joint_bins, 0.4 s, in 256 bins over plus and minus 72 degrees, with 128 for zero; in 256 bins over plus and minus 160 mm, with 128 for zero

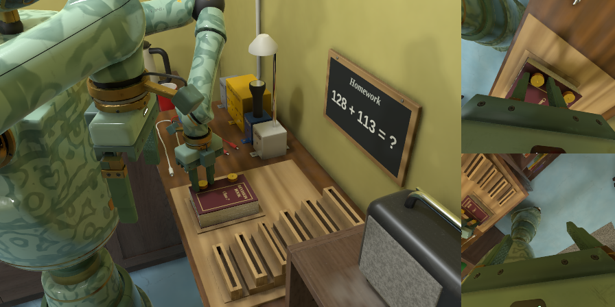R joints 145 60 -110 125 -96 119 -158, 322 -257 397, 0 0 -100, 0 -100 0, 110. L joints 105 31 -133 128 -125 65 -146, 318 152 74, 0 0 -100, 73 68 0, 35. Torso joints 392. Base. Camera 496 -683 738, -10 82 -56, 99 9 -5

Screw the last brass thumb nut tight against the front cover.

128 128 128 128 128 128 128 255 125 130 131 128 126 132 144 82 128 128 128 128
